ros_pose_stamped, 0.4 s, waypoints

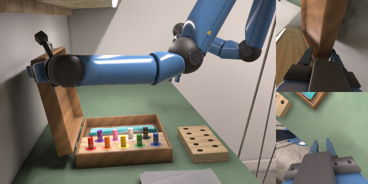R 483 -138 164, 2 34 -94, 100 -7 0, 29. L 564 549 315, 89 -45 -8, 44 89 -14, 60. Base. Camera -181 1215 449, 52 -82 -22, -85 -53 -4
right_pose: {position: {x: 0.4831, y: -0.1379, z: 0.1642}, orientation: {x: -0.722, y: -0.670, z: -0.125, w: 0.117}}
right_gripper: {position: 0.0287}
left_pose: {position: {x: 0.5638, y: 0.5494, z: 0.3152}, orientation: {x: 0.121, y: 0.724, z: -0.204, w: 0.648}}
left_gripper: {position: 0.0603}
base: {forward: 0.0000, left: 0.0000, turn_left: 0.000}

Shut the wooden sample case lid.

left_pose: {position: {x: 0.5380, y: 0.5304, z: 0.3215}, orientation: {x: 0.170, y: 0.699, z: -0.186, w: 0.670}}
left_gripper: {position: 0.0531}
base: {forward: 0.0000, left: -0.0001, turn_left: 0.000}
